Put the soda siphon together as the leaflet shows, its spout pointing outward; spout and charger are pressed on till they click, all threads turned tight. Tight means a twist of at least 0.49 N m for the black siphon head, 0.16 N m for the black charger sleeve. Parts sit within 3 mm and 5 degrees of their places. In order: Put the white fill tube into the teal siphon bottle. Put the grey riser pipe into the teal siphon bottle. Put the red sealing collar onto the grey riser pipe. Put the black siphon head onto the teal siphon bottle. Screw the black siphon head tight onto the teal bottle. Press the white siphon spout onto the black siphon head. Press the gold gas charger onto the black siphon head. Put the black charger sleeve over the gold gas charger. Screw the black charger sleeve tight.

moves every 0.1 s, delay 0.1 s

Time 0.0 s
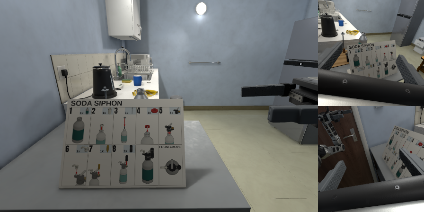C520 R538523313402510519519500598110e601582272 L411503303547508588588509453110e376571253 E503520

hold
R500498500 L500498500
R500493500e500493500 L500493500e500493500
R500487500e500487499 L500487500e501487500
R500481500e500481499 L500481500e501481500
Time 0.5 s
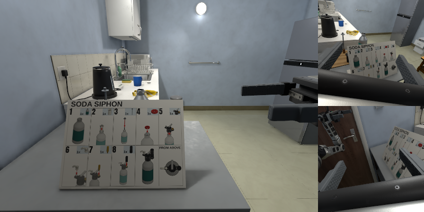C520 R538523313402510519519500598110e601582272 L411503303547508588588509453110e376570253 E503520

R500476500e500477501 L500477500e499476500
R500473500e501474503 L500473500e497473499
R500476500e501477502 L500476500e498476499
R500479500e500480501 L500479500e499479499
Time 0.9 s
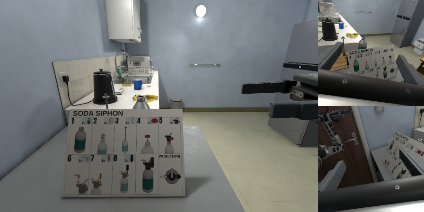C520 R538521313402510519519500598110e601581273 L411501303547508588588509453110e375570253 E503520

R500481500e500482500 L500481500e500481500
R500482500e500482499 L500482500e501482501
R500482500e500481499 L500482500e501482501
R500481500e500480500 L500480500e500480500
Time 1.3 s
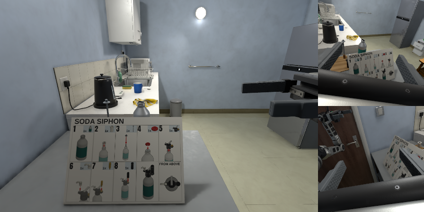C520 R538521313402510519519500598110e601582273 L411502303547508588588509453110e375570253 E503520

R500480500e500480500 L500480500e500480499
R500479500e500479500 L500479500e500479500
R500479500e500480500 L500480500e500480500
R500481500e500481500 L500481500e501481500
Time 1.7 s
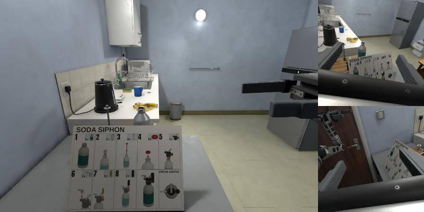C520 R538521313402510519519500598110e601580273 L411501303547508588588509453110e375569253 E503520

R500481500e500481499 L500481500e501481500
R500483500e499482498 L500483500e502483501
R500488500e499486497 L500488500e503488502
R500494500e499493498 L500494500e502494502
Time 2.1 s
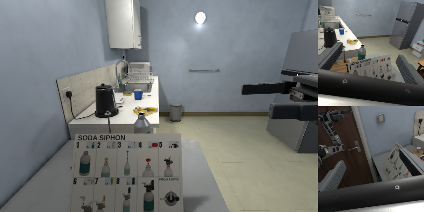C520 R538523313402510519519500598110e601582272 L411503303547508588588509453110e376570253 E503520

hold
hold
hold
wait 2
E488505
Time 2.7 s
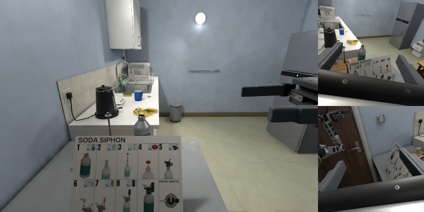C520 R538523313402510519519500598110e601582272 L411503303547508588588509453110e376571253 E503520

E465515
E432528
E400541
E374551
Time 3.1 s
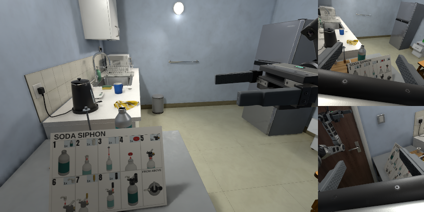C525 R518521320401510495495500600110e588580295 L396501280525508597596509474110e374569224 E490525

E357558
E352561
E358559
E376551
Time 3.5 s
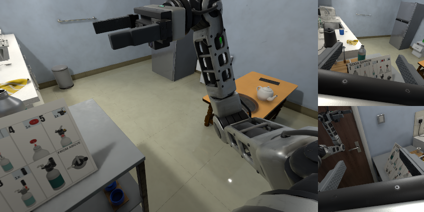C540 R461515315422510439438500579110e533574335 L385496212464508593593509535110e400563153 E454540

E403540
E437525
hold
hold
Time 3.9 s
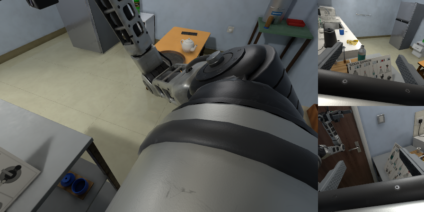C548 R434513298447510416415500553110e495572341 L398493176435508576576509564110e431560126 E435548

hold
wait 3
E501500
E512499
E537495
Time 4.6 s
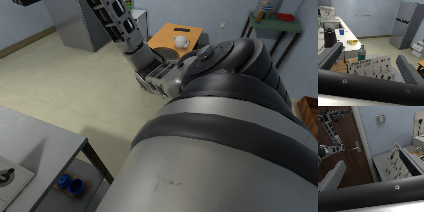C548 R434512298447510416415500553110e495572341 L398493176435508575576509565110e432560125 E435548

E570489
E603484
E625480
E632479
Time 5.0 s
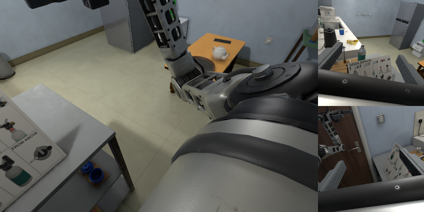C545 R463514317420510441440500580110e536573334 L385494216467508594594509533110e398562156 E456545

E623480
E600484
E564490
hold
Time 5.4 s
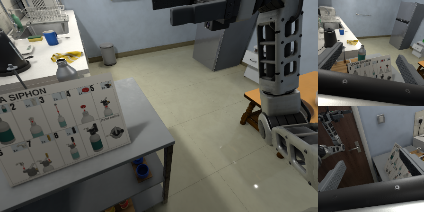C540 R506515323402510483483500598110e579574306 L390496268512508599599509487110e376563209 E482540

hold
hold
hold
hold
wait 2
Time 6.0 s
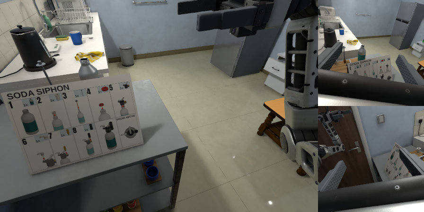C540 R510515322401510487487500599110e582574303 L392496272517508598598509483110e375563214 E485540

B500500497
B500500491
B500500483
B500500475
B500500467
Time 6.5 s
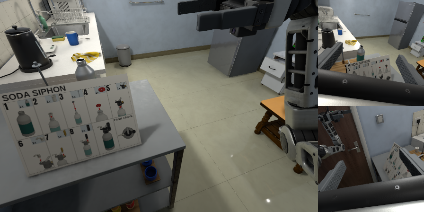C540 R510515322401510487487500599110e583574302 L392496272517508598598509483110e375563216 E485540

R501500500 L501500501 B500500460
B500500454
B500500448
B500500441
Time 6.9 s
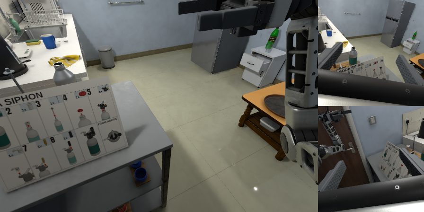C540 R510515322401510487487500599110e584574301 L392496272517508598598509483110e375563217 E485540

B500500436
B500500431
B500500427
R501500500 B500500423
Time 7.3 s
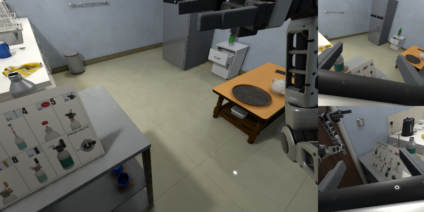C540 R510515322401510487487500599110e582574303 L392496272517508598598509483110e375563214 E485540

L500500501 B500500421
B500500419
B500500417
B500500416
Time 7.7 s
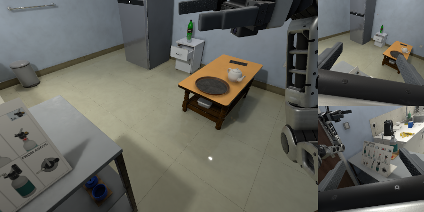C540 R510515322401510487487500599110e585574300 L392496273517508598598509483110e375563218 E485540

B500500416
B500500417
B500500418
B500500420
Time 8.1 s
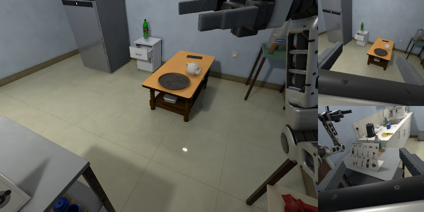C540 R510515322401510487487500599110e585574300 L392496273517508598598509483110e375563218 E485540

B500500424
B500500428
L500500499 B500500432
B500500436
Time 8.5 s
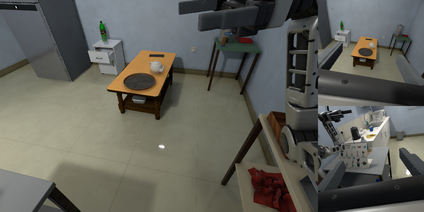C540 R510515322401510487487500599110e584574301 L392496273517508598598509483110e375563217 E485540

B500500441
R499500500 B500500448
B500500455
B500500461
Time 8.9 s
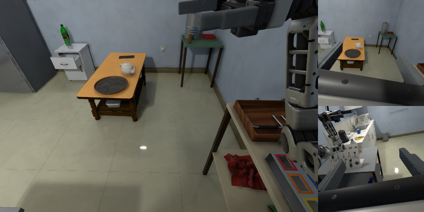C540 R510515322401510487487500599110e583574301 L392496273517508598598509483110e375563216 E485540

L499500499 B500500468
B500500476
R499500499 B500500483
L500500499 B500500491
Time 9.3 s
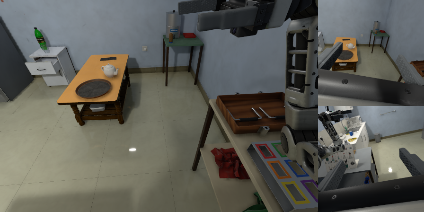C540 R510515322401510487487500599110e582574303 L392496272517508598598509483110e375563214 E485540

R499500500
hold
hold
hold
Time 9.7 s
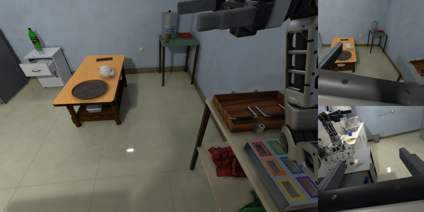C540 R510515322401510487487500599110e582574303 L392496272517508598598509483110e375563214 E485540

hold
B502500500
B508500500
B517500499
B527500499
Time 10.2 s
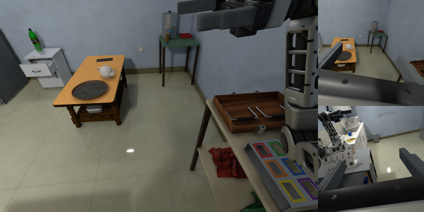C540 R510515322401510487487499599110e582574303 L392496272517507598598509483110e375563215 E485540

B536500499
B543500499
B550500498
B556500498
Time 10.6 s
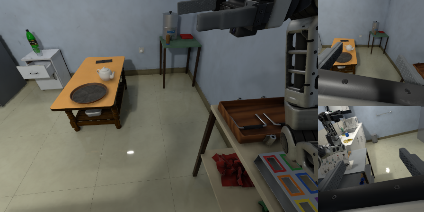C540 R510515322401510487487499599110e582574303 L392496272517507598598509483110e375563215 E485540

B561500498
B565500498
B568500498
B569500498
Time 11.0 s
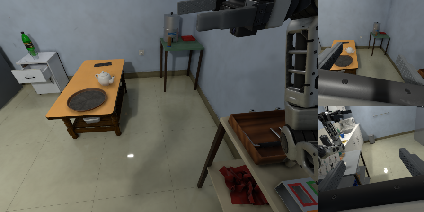C540 R510515322401510487487500599110e582574303 L392496272517508598598509483110e375563214 E485540

B570500498
B569500498
B567500498
B564499498
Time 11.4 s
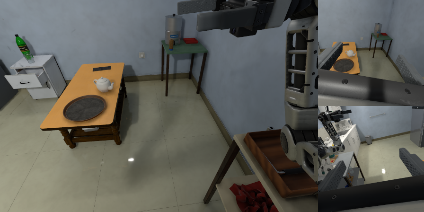C540 R510515322401510487487500599110e582574303 L392496272517508598598509483110e375563214 E485540

B559499498
B554500498
B547500498
B540500499
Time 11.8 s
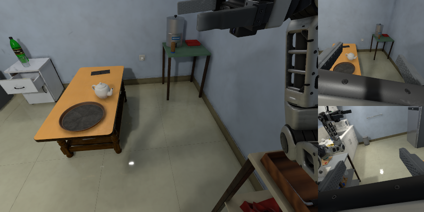C540 R510515322401510487487500599110e582574300 L392496272517508598598509483110e376563212 E485540

B532500499
B524500499
B515500500
B506500501
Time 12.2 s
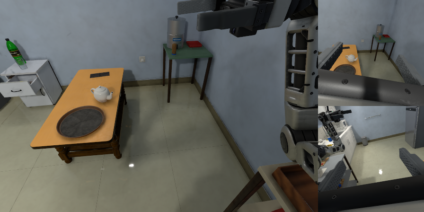C540 R510515322401510487487500599110e582574302 L392496272517508598598509483110e375563214 E485540

B503500505
B506500514
B511500525
R498501502 B515501536
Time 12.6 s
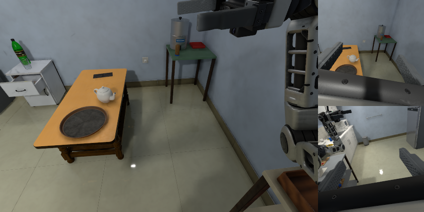C540 R510515322401510487487500599110e583574301 L392496272517508598598509483110e375563215 E485540

L499500500 B519501545
B523501553
B526501561
L500501500 B529502567
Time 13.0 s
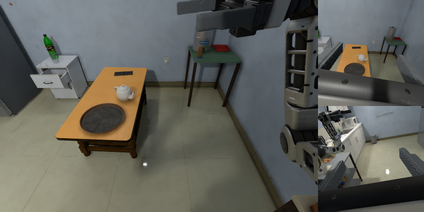C540 R509515322401510487487500599110e584574299 L392496272517508598598509483110e375563216 E485540

R499500500 B531502572
B532502576
B533502580
B534503581
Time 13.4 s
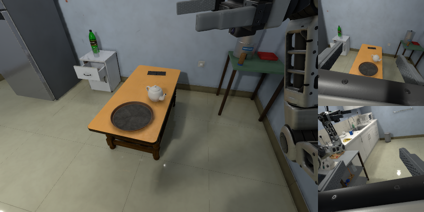C540 R509515322401510487487500599110e581574303 L392496272517508598598509483110e375563214 E485540

R499500500 L499500500 B534503580
B533503578
B531502575
B529502570
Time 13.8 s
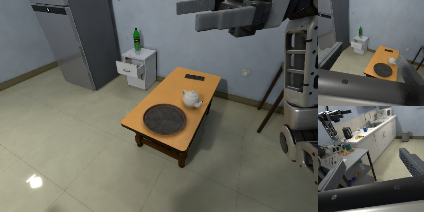C540 R509515322401510487487500599110e582574303 L392496272517508598598509483110e375563214 E485540

B527501565
B525501558
B521501550
B517501541
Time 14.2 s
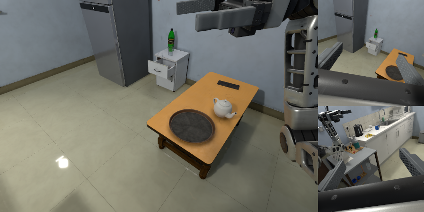C540 R509515322401510487487500599110e582574303 L392496272517508598598509483110e375563214 E485540

R501499499 L500500500 B513500532
B509500521
R502500500 L501500501 B505500511
B502500503
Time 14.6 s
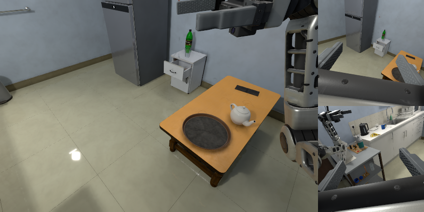C540 R509515322401510487487500599110e582574303 L392496272517508598598509483110e375563214 E485540

L501499500 B504500501
B508500502
B512500503
B516500504
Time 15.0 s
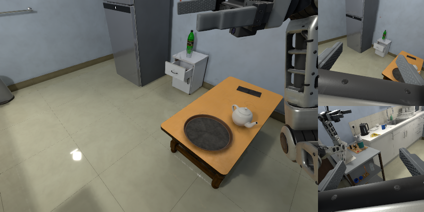C540 R510515322401510487487500599110e582574302 L392496272517508598598509483110e375563213 E485540

B520500506
B524500507
B527500508
B531501509
